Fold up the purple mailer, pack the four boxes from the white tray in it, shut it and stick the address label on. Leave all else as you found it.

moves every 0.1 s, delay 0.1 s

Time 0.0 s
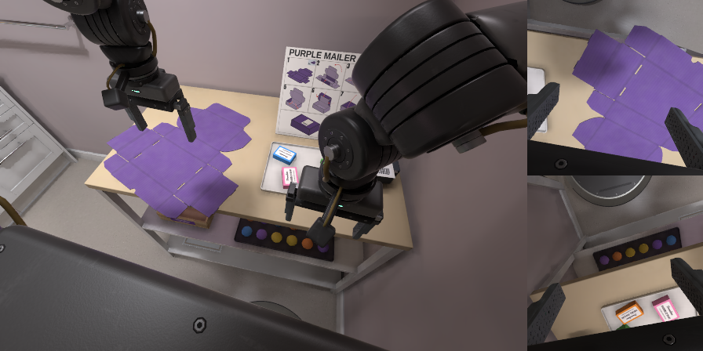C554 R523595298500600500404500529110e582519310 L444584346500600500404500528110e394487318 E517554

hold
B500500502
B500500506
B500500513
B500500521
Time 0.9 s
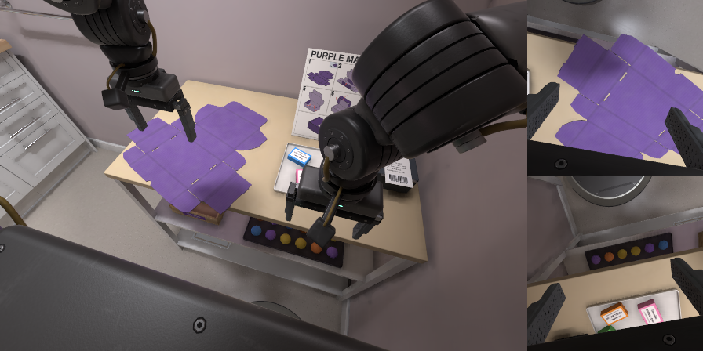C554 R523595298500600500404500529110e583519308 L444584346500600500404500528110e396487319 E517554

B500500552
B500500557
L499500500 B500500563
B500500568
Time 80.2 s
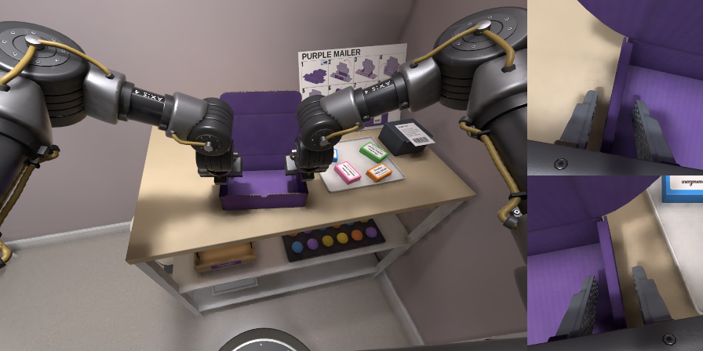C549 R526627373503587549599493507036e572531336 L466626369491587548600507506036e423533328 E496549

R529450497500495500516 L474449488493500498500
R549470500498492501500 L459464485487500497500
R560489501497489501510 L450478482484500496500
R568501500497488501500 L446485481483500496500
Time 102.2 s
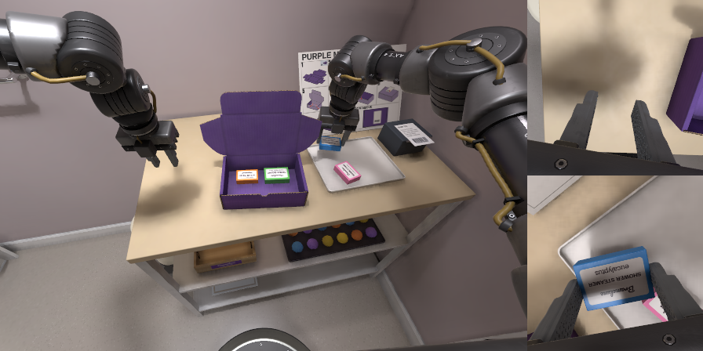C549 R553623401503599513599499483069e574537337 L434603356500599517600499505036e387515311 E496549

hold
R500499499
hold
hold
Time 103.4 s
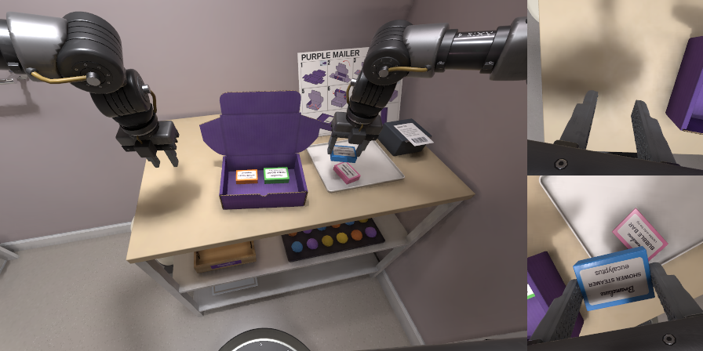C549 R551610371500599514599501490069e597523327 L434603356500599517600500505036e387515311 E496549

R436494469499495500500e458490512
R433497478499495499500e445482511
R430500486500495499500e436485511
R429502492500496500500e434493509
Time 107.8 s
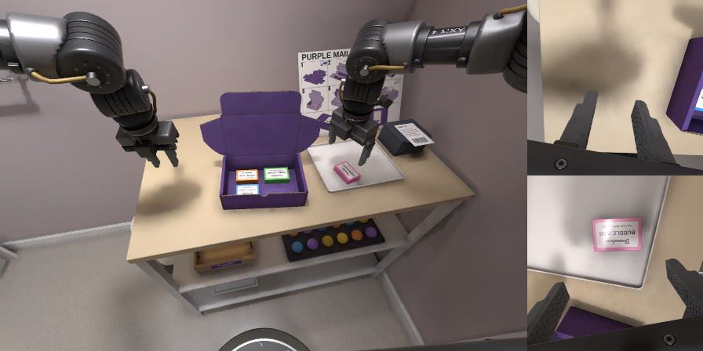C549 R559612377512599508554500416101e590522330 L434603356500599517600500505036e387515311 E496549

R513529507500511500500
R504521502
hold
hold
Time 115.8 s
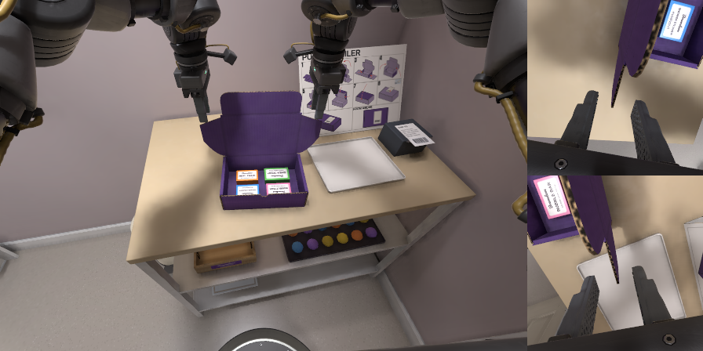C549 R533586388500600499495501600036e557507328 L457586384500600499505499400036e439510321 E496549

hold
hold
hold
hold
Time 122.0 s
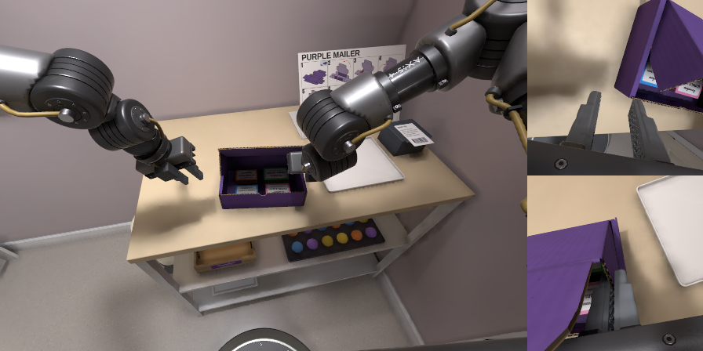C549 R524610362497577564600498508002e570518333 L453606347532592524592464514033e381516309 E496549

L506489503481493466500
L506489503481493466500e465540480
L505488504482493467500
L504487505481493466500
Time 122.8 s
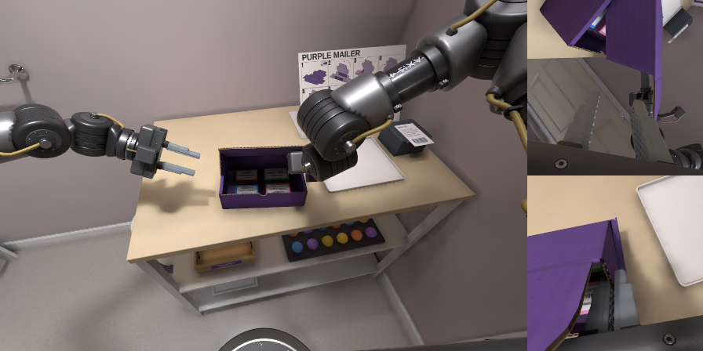C549 R524610362497577564600498508002e571518333 L456595350594533501526424559036e357553294 E496549

L509483506484494470500
L518480505486495476500
L531483505491497485500e512522510
L539492503496499493494
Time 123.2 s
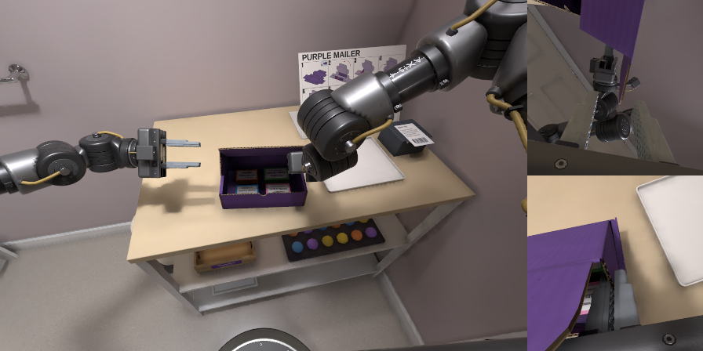C549 R524610362497577564600498508002e571518333 L460589352600503504499431572036e357566292 E496549

L540498502
L534500502500500499476
L521500501
L509500501499499500478
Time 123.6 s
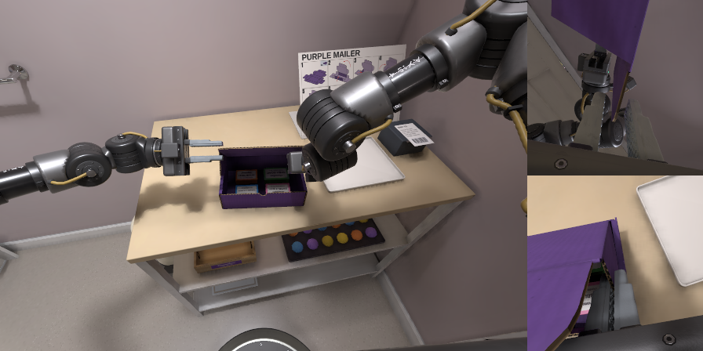C549 R524610362497577564600498508002e570518333 L475588353600499504497432573012e364570299 E496549

L502501500
L501502500
L501502500500500500500
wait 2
R501503500498500499516
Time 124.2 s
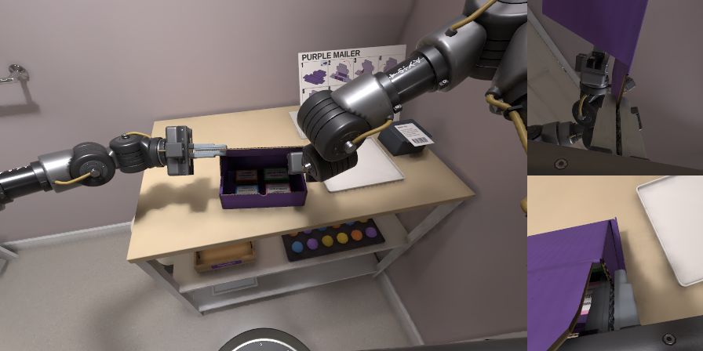C549 R524610362497577564600498508002e571518333 L475587353600500505496432573002e364570300 E496549

hold
hold
hold
hold
hold
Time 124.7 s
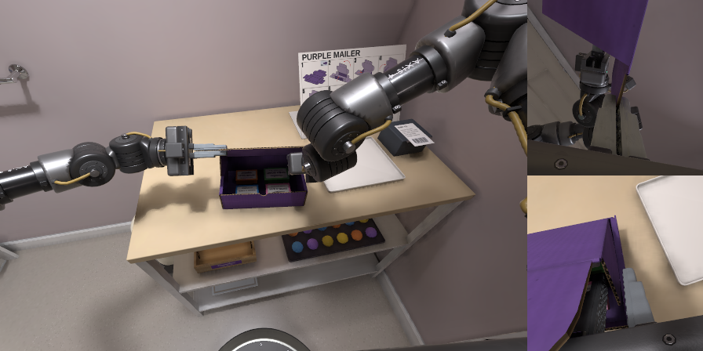C549 R524611362497578563600497508018e571518333 L475587353600500505496432573002e364570300 E496549

R501500497
R501499488e490492498
R502499478500500500503e477482494
R502499470e469479493
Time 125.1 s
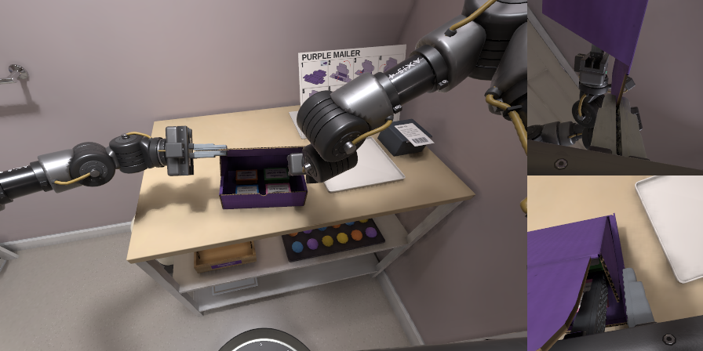C549 R524610359497578563600497508018e567515332 L475587353600500505496432573002e364570299 E496549

R507500471
R516499479
R529498492495501499509e532491494 L500502500501500500500
R543495502484501498500e579491485 L500502499504500500500
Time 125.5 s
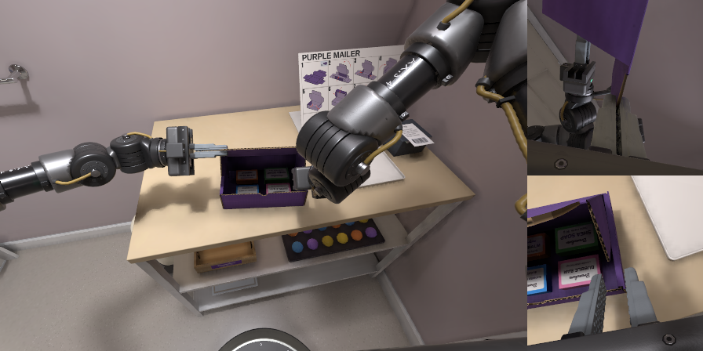C549 R528610349497578563600497508028e566511331 L476588353600500505496432573002e364570300 E496549

R547492508477504499503e596493478 L500503498509500500500
R532489510478514502500e560492482 L501506496517500501500
R511488508484525504503e511489491 L500509494525500501500
R496486508488533504500 L498513492533500501500
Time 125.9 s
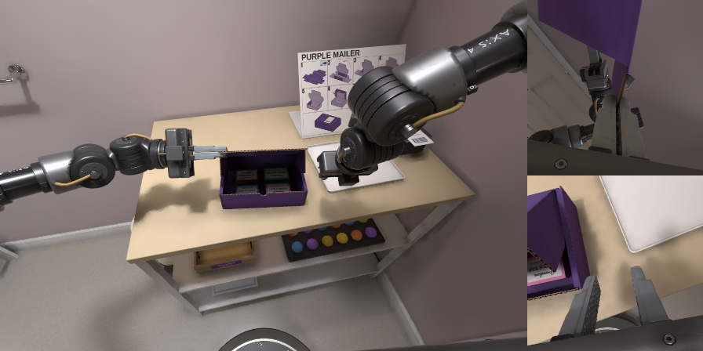C549 R542607352503591541600499497036e587507324 L475589351600500505497421562002e362570299 E496549

R492485507489535503503 L497515492539500501500
R494486507489536503500 L499515495544500501500e502500502
R497487507489536504503 L502514497547500502500e503500503
R497487507489536504500 L502514500548500502500e505500505
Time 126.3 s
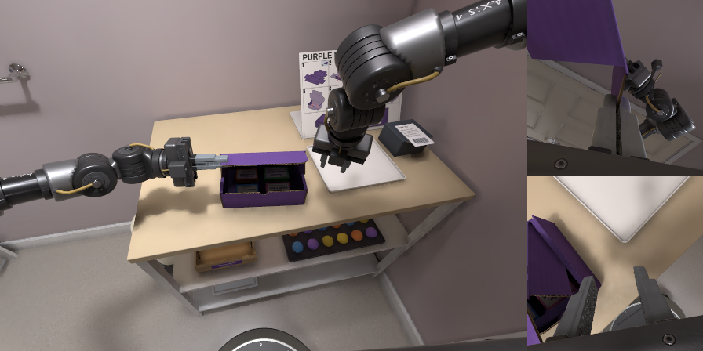C549 R541602354513596525591499458039e584505324 L476594349600500505499403523002e364570299 E496549

R495486507489535504500 L501514502548500501500e506501506
R493486506489535503500 L499513504546500501500
R493486507489536504505e486500503 L499512506543500501500
R493486507489536504500e485499502 L500509506537500501500
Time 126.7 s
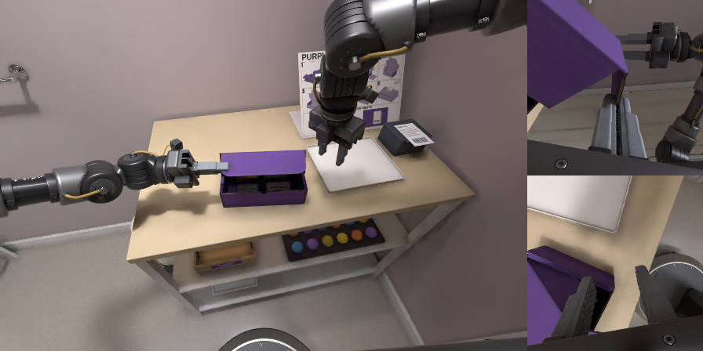C549 R539597357514599504561494421042e579505326 L475599350600500504502407462002e366570301 E496549

R490485507489535504508e483496501 L500506505527500500500
R478486506490532503500e476501504 L500500500506500499500
R463488506491528503512e466502505 L500495496485500498500
R447493504494517502500e454505505 L500491493471500498500
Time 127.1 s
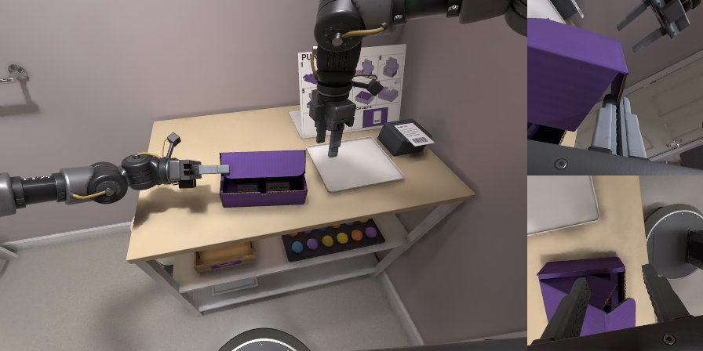C549 R532591360505598483515482403062e568505327 L475602351600501504503423436002e367570302 E496549

R437495502498507501511 L500491494469500498500
R431498500500501500500 L499493496479500498500
R433499500500500500507
R439500500
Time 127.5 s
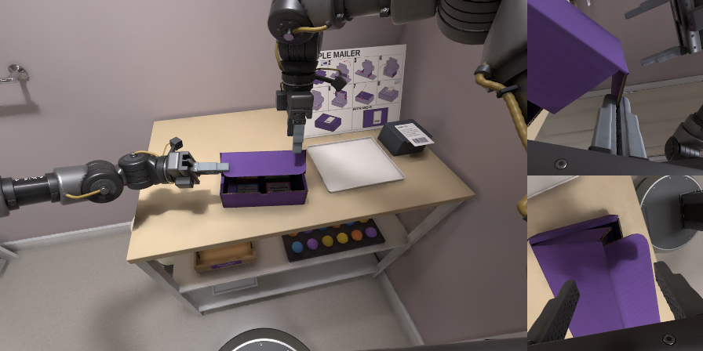C549 R512589361502598479505478402078e552506328 L475599349600501504502407464002e365570301 E496549

R449502500
R460510497
R472519495501500501492
R485525494
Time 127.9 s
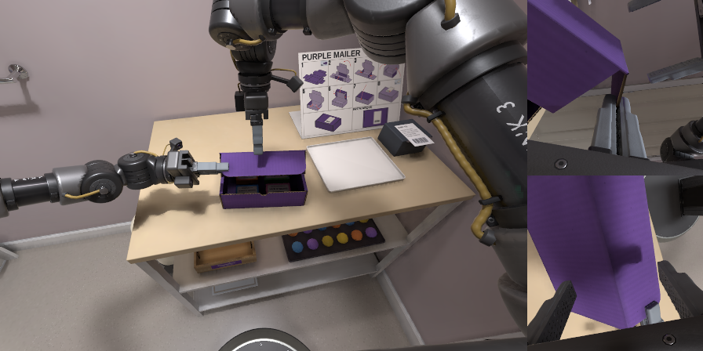C549 R492590360502598478505478403086e530512325 L475599349600500504502406465002e366570301 E496549

R495525494500500500483
R500520496500500500500
R501514497 L501499499501500499518
R500507498 L500498498
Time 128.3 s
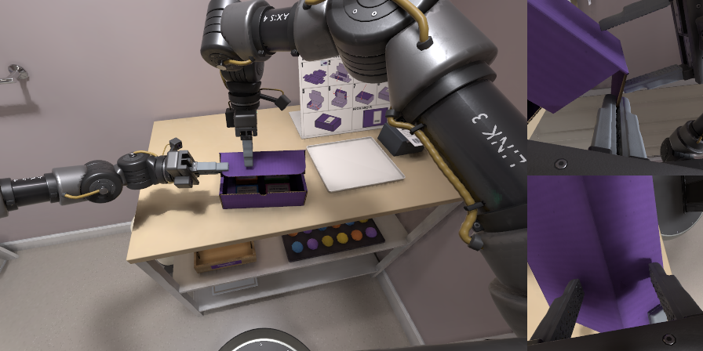C549 R487600358502598479505479402069e530518328 L475599349600500504502406465002e365570301 E496549

L498496498
L491497498
L482499499
L472500499
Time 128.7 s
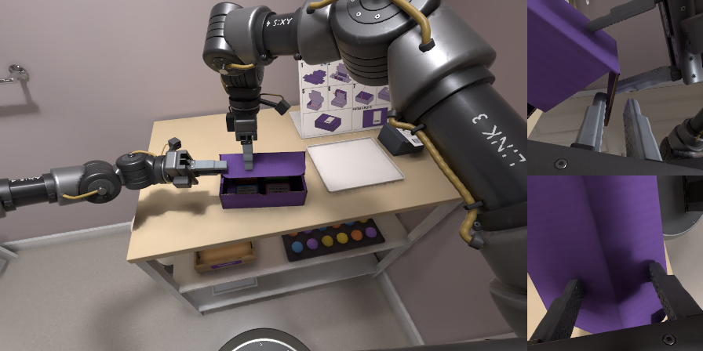C549 R487601358502598479505479402069e530518328 L473598349600500504501407465020e363570299 E496549

L470501501499499502500
L480504506497498510500
L492508512494497519494
L500511517492496528500e506455515
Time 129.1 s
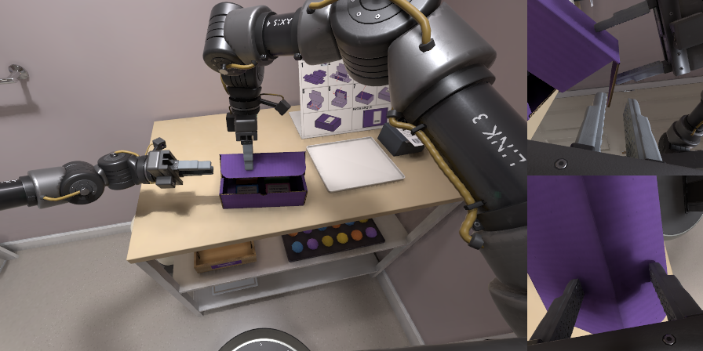C549 R488601358502598479505479402069e531518328 L465599349600504506506406466020e360567295 E496549

R501501501 L500514520491495532491e512448521
L498514522491494535500
L497515522491494536500
L496513522491494536500
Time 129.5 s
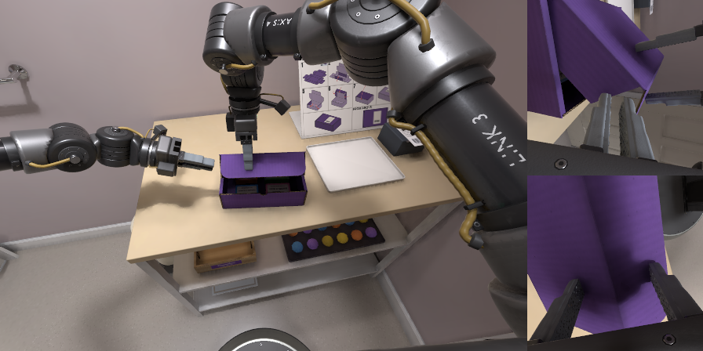C549 R487601358502598479505479402069e530518328 L464603356590542509543412478011e363549302 E496549

L495513521490494537496
L495512521490493537500
L495512520490493536495
L496513519491494534500
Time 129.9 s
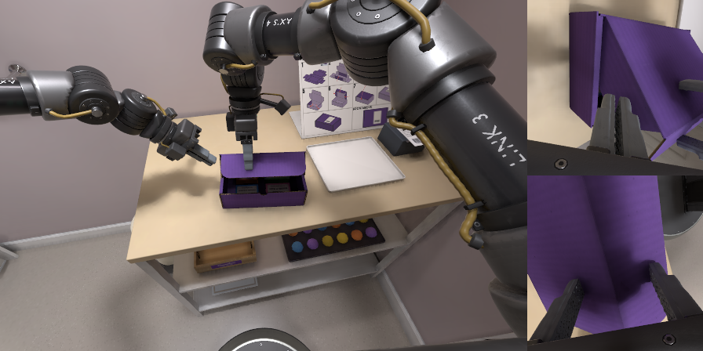C549 R487601358502598479505479402069e530518328 L462609365555583507583445495000e387527316 E496549

L499515516492495531500e579476525
L507521511495497521500e565493520
L513526506497498512500
L512526502
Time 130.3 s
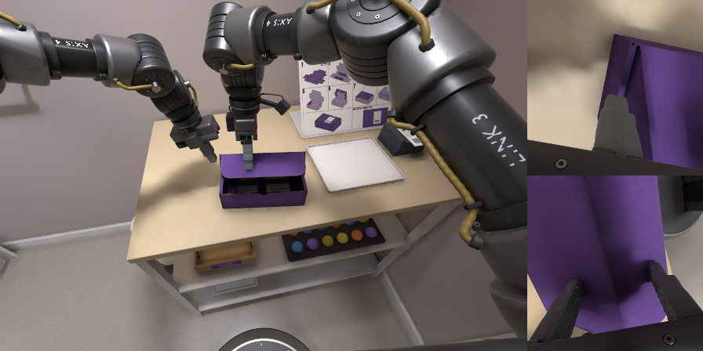C549 R487601358501598479505478402069e530518328 L462615371523597501597477504000e411522324 E496549

L507520500
L502515500
L501511500
L501507500
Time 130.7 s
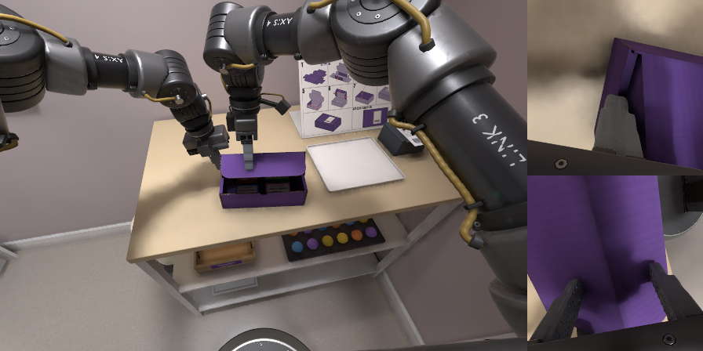C549 R488601358502598479505478402069e530518328 L464622371521598500598479505000e414526326 E496549

hold
hold
R500504503506500500496
R500507505512500500489
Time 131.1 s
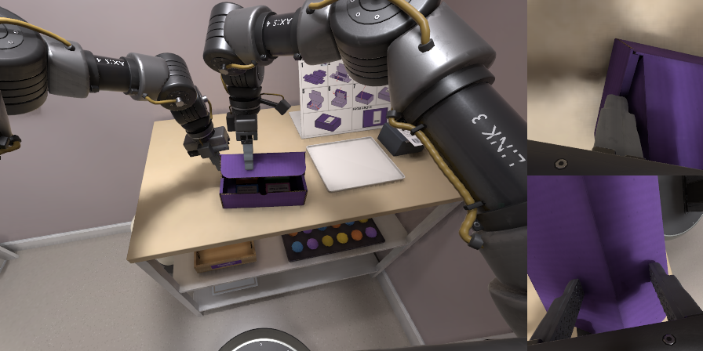C549 R488601358502598479505479402069e530518328 L464623372521598501598479505000e414527326 E496549

R500508506518500501500e527491505
R500509505521500502492e526490504
R500508505523500502500
R500508505523500501493
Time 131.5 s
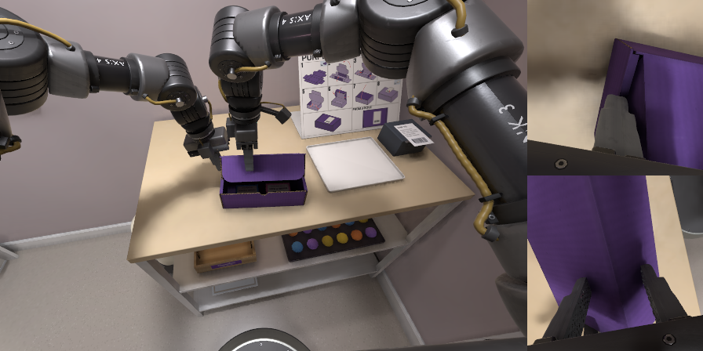C549 R487604359501600502505502400051e540515330 L464623372521598501598479505000e414527326 E496549

R500508506522500501500
R500509505521500501496
R501511503521500501500
R501513501521500501500
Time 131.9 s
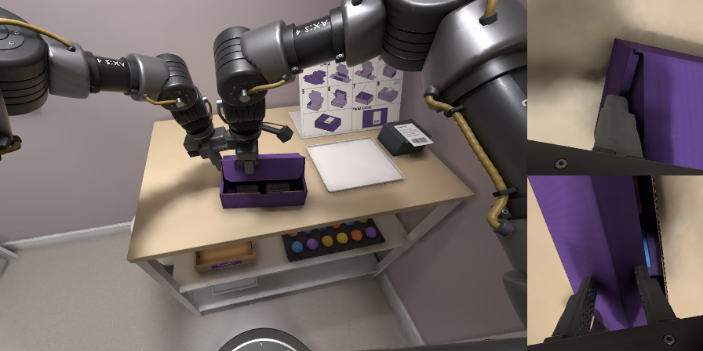C549 R487606360499596527505527404041e542514330 L464623372521598501598479505000e414527326 E496549

R501515499520500501500
R500516497519500501500
R501518495522500500497e466510494
R501519493522500500515e458513491
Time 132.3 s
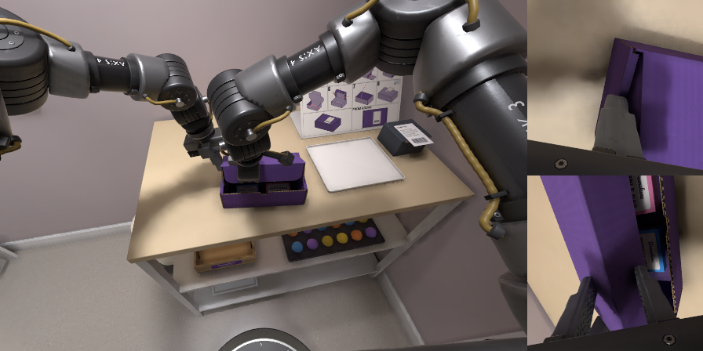C549 R487611359498584554504554416040e535517329 L464623372521598501598479505000e414527326 E496549

R501514493508500500504e478508495
R500508494492500499507e507502503
R501504496483500499500
R502506495482499499500
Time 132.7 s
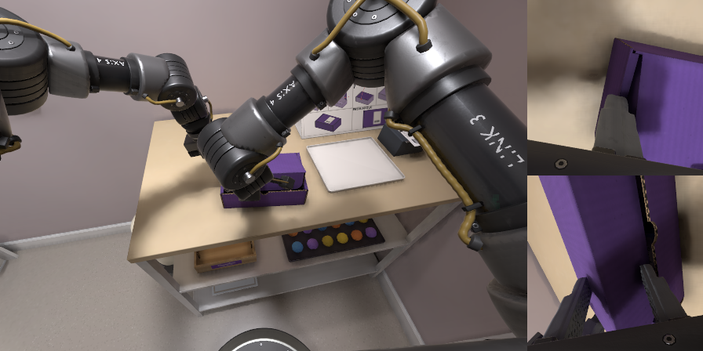C549 R488615356498581559504559419047e533518329 L465623372522598501598478505000e414527326 E496549

R501508494482500499505
R501509494480500499508
R500509494478500499500
R501508494478500499500
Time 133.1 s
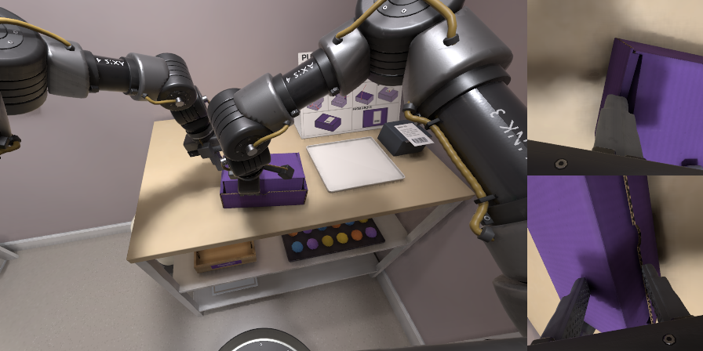C549 R488617353499591541505541409055e538520331 L465623371521598501598479505000e414527326 E496549

R500506496479500499500
R500505497481500499500
R500505499484500499500
R500507499487500499500
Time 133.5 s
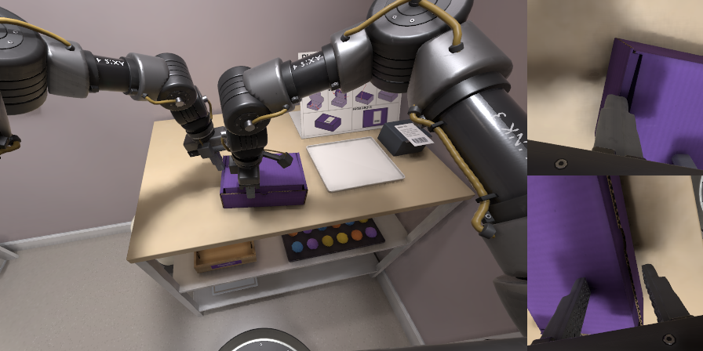C549 R488619351500599512505512401055e542524334 L464623371521598501598479505000e414527326 E496549

R500510500490500499500e495508501
R500512500493500499500
R500509500
R500505501
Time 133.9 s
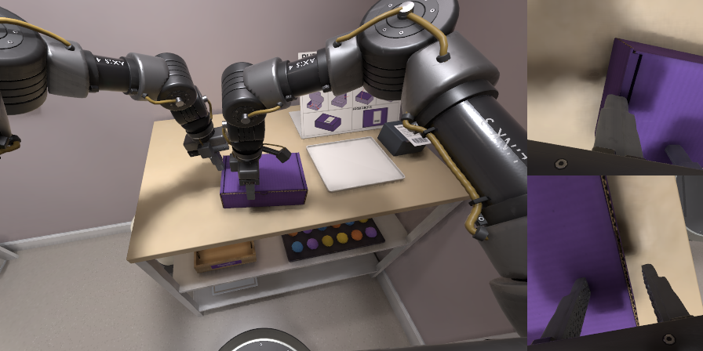C549 R488623351501600500505500400055e541527334 L465622371521598501598479505000e414526326 E496549

hold
hold
R500488499499500500492 L494491498
R500474497499500500482 L488477496
R500461495 L482463494
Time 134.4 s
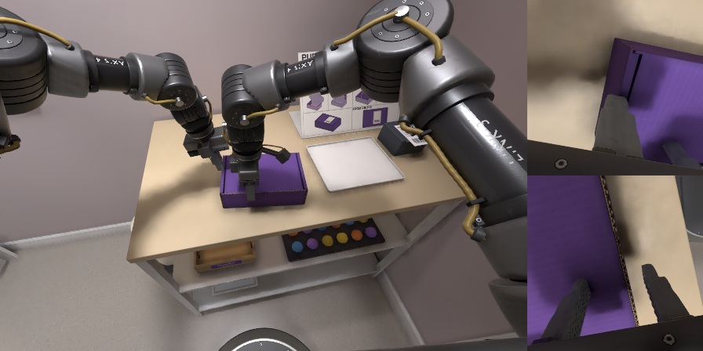C549 R488620350501600499505499400050e541524333 L463621371521598501598479505000e411524324 E496549

R500458493500500500488 L481458491
R500460493 L482460492
R500468495e503476491 L485467494
R501482498 L490481498
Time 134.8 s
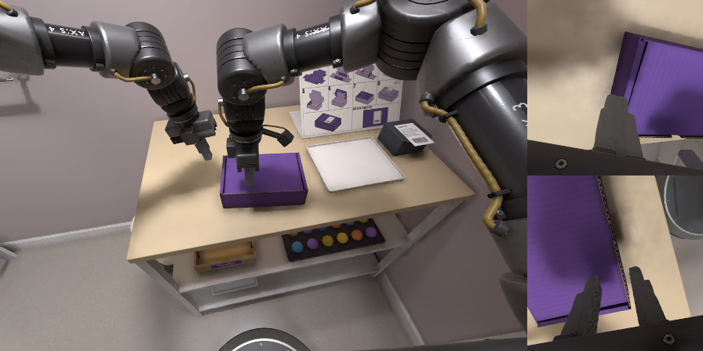C549 R488605348501600500505500400030e543514331 L456606368521598501598479504000e405514320 E496549

hold
hold
hold
hold
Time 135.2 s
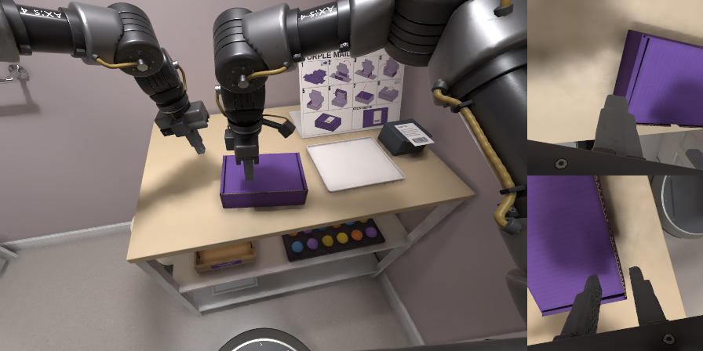C549 R488602348501600499505499400030e543512329 L455602368521598501598479505000e404513318 E496549

hold
R513500504505500500500
R527501510509500501500
R543502517514499502500
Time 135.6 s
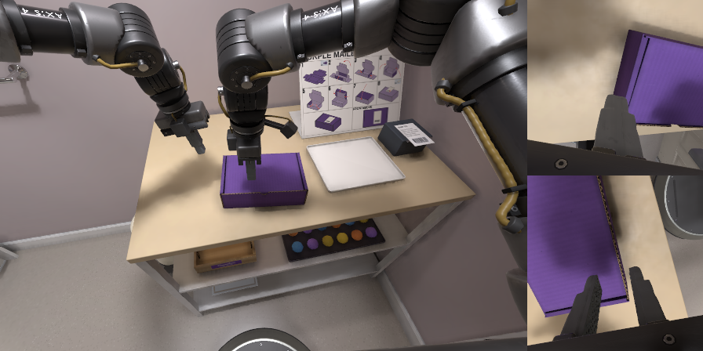C549 R493602350501600505505505400030e549512330 L455602368521598500598479505000e405513318 E496549

R553502520518499502500
R561502523521499502500e559493498
R564501524522499502500e561495495
R565501525522499502500e563501493
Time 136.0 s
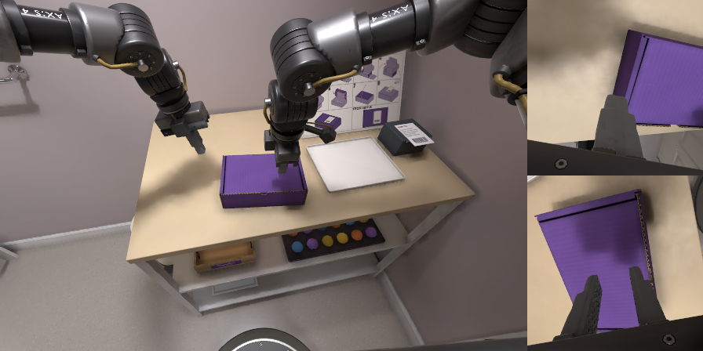C549 R514603358497595530506530405030e570510330 L455602368521598500598479505000e404513318 E496549

R566501524522498502500e565506490
R566501524522498502500e567512487
R566501524522499502500e570519483
R566500524522499502500e575528477
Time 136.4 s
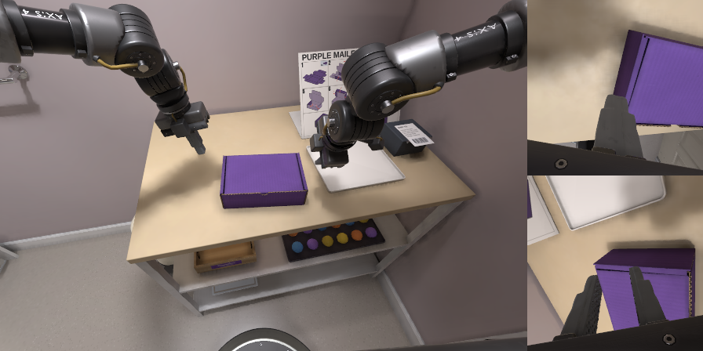C549 R539604367494582556507557418030e596514325 L455603368521598500598479505000e404513318 E496549

R566500524522499503500e582537467
R565500524523499503500
R565500524523499503500
R566499523523499502500
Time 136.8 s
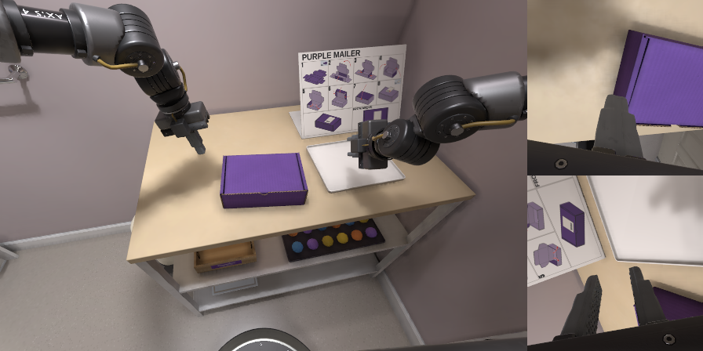C549 R564604377490563577505578437030e628531309 L455603368521598500598479505000e404513318 E496549

R566498523522499502500
R567496522523499502500
R566495523524498502500
R568495523525498502500
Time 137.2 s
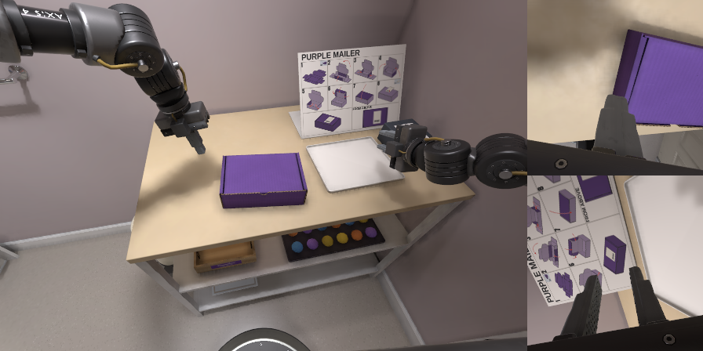C549 R586604384488542590504591458030e644548290 L455602368521598501598479505000e404513318 E496549

R567496522525498502500
R566501518523498502500
R564508513521498502500
R556520503516498502500e494522509
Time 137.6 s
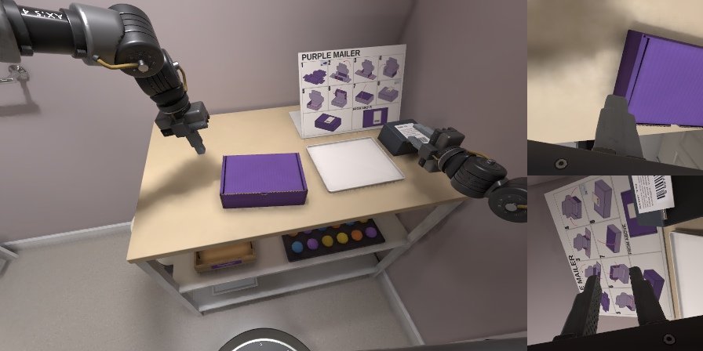C549 R612604391486514598502599486030e649558279 L455603368521598501598479505000e404513318 E496549

R546531495511499501500
R533533490506499501500
R523531489
R512519492
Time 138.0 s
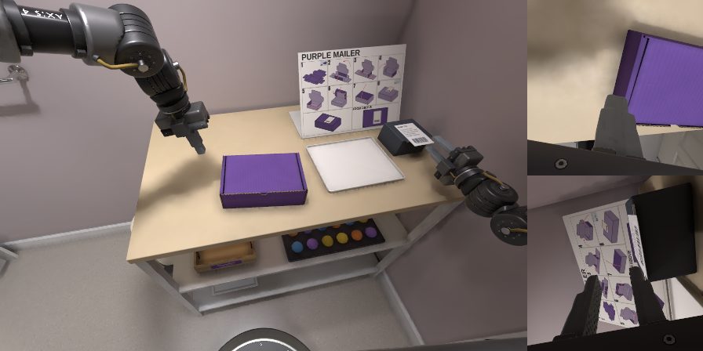C549 R630615389485501599501600499030e647566281 L455603368521598500598479505000e404513318 E496549

R504509496
hold
hold
hold
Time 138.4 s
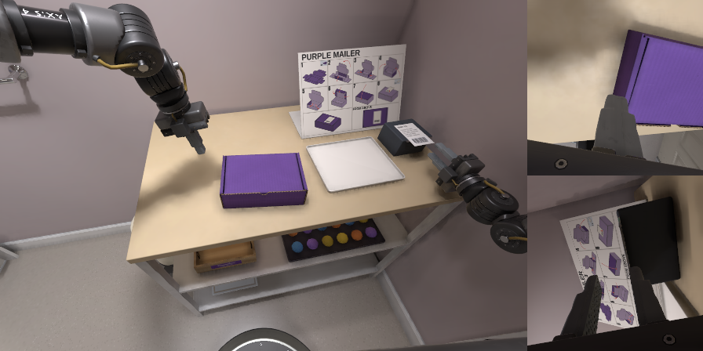C549 R632618388485501599501600499030e646569282 L455603368521598500598479505000e404513318 E496549

hold
R498505512
R496510525
R494511532
R495507529500501500497
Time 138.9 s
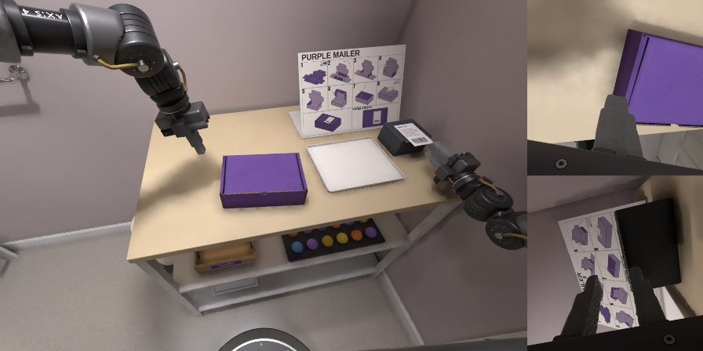C549 R631620394485500599501600500030e642573288 L455602368521598501598479505000e404513319 E496549

R496503522
R498500514
R499499506
hold
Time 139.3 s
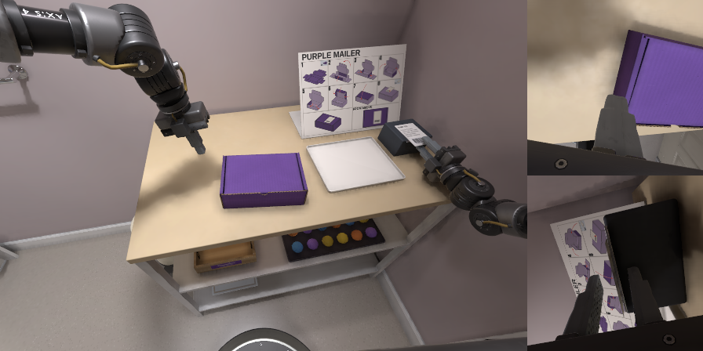C549 R630622401485500599500600500027e639576292 L455603368521598500598479505000e404513318 E496549

hold
R500500500500500500482
hold
hold
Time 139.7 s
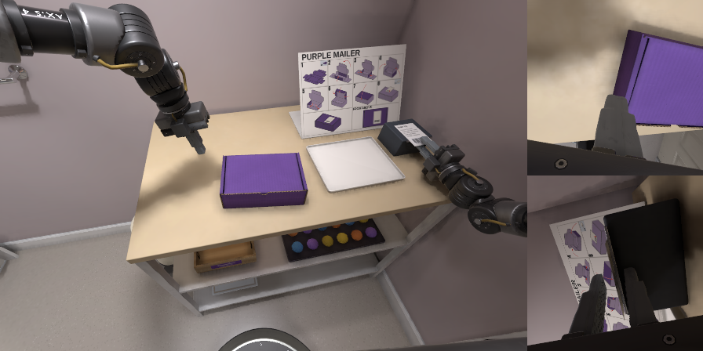C549 R630622402485500599500600500013e639576292 L455603368521598500598479505000e404513318 E496549

hold
R500500500500500500491
hold
hold
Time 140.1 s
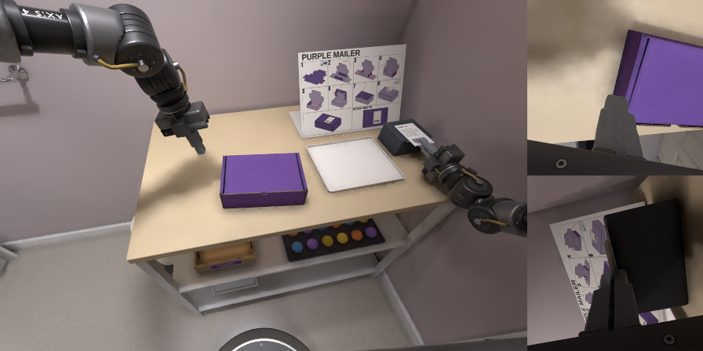C549 R630622402485500599500600500000e639576292 L455603368521598500598479505000e404513318 E496549

R500498500
R500497500
R500493500
R500489501
